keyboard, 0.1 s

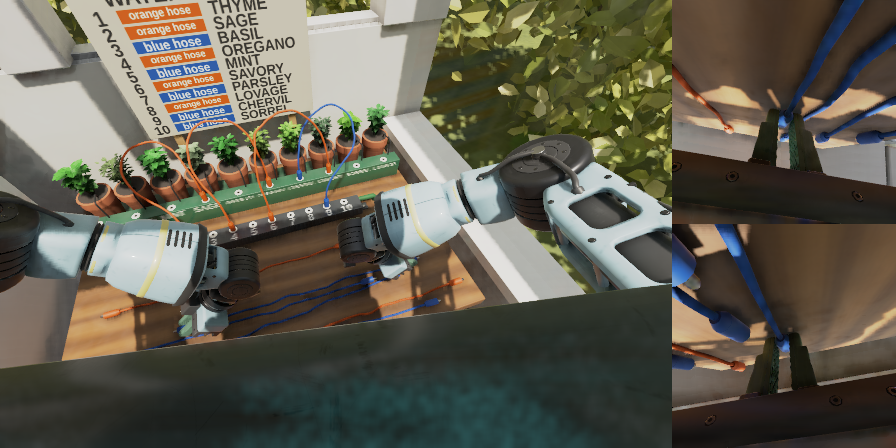R 179 604 347, 67 71 22, -30 0 95, 13. L -314 604 186, -68 69 -23, 32 0 -95, 13. Base. Camera 620, 0 80 60, 100 0 0

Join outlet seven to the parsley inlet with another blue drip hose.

R> a1 r8 w2 x12 L> a1 r7 w2 x13
